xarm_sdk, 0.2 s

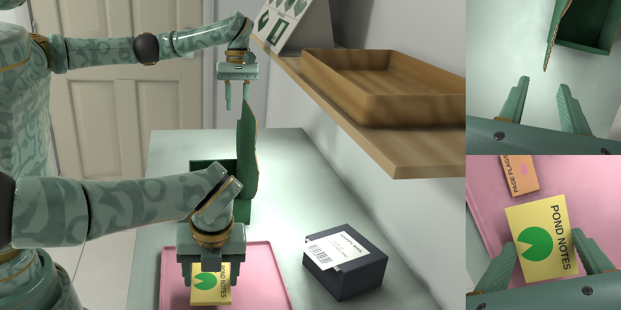R 520 -341 860, 2 20 -98, 100 -9 0, 70. L 638 173 1006, 0 -20 -98, -100 0 0, 36. Base. Camera 467 -878 1366, 14 89 -43, 99 -14 3
right.set_servo_cartesian([519.8, -340.8, 859.6, 179.9, -11.7, 85.1])
right.set_gripper_position(538)
left.set_servo_cartesian([638.4, 172.7, 1005.9, -180.0, -11.3, -90.1])
left.set_gripper_position(278)
base.move(0.0, 0.0, 0.0)

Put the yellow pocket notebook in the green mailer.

right.set_servo_cartesian([525.5, -308.1, 870.9, 179.9, -11.7, 76.6])
right.set_gripper_position(523)
left.set_servo_cartesian([638.7, 172.8, 1005.6, -180.0, -11.3, -90.1])
